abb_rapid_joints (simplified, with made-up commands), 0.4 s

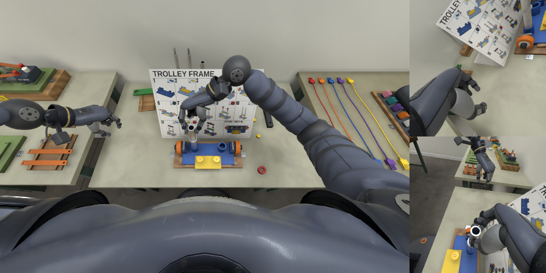R joints 50 23 -53 113 84 -80 10, 354 45 197, -45 12 -88, 27 96 -1, 16, tips 16 29 124, 24 60 125, 6 61 125, -10 43 56, -22 42 51. L joints -7 115 -28 126 118 -13 -33, 380 349 143, 0 0 -100, -76 64 0, 17, tips 15 -25 124, 15 -69 126, 6 -44 74, -10 -40 66, -22 -39 59. Torso joints 639. Base. Head 0 63. Camera 113 0 610, 45 0 -89, 0 -100 0
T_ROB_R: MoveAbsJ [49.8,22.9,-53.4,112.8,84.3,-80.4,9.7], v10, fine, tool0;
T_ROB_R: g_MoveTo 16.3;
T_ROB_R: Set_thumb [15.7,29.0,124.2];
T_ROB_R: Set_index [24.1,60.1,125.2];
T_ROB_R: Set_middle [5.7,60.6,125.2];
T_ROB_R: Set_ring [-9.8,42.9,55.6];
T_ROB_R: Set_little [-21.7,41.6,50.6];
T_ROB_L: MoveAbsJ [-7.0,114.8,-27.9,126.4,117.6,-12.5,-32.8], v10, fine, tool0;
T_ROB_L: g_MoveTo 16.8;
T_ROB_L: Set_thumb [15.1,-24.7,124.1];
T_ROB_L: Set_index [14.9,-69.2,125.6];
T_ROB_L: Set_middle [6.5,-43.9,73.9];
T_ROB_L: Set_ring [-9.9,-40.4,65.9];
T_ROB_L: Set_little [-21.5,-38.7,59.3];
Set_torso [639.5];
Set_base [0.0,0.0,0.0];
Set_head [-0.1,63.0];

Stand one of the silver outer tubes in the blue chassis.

T_ROB_R: MoveAbsJ [49.4,23.0,-53.7,112.7,83.8,-80.0,9.5], v20, fine, tool0;
T_ROB_R: g_MoveTo 15.7;
T_ROB_R: Set_thumb [15.7,27.5,124.2];
T_ROB_R: Set_index [24.1,60.7,125.2];
T_ROB_R: Set_middle [5.7,61.1,125.2];
T_ROB_R: Set_ring [-10.0,42.7,55.7];
T_ROB_R: Set_little [-21.0,40.8,51.3];
T_ROB_L: g_MoveTo 17.2;
T_ROB_L: Set_thumb [15.2,-24.7,124.1];
T_ROB_L: Set_index [15.2,-69.3,125.4];
T_ROB_L: Set_middle [6.4,-43.9,73.9];
T_ROB_L: Set_ring [-9.9,-40.4,65.3];
T_ROB_L: Set_little [-21.0,-38.8,58.5];
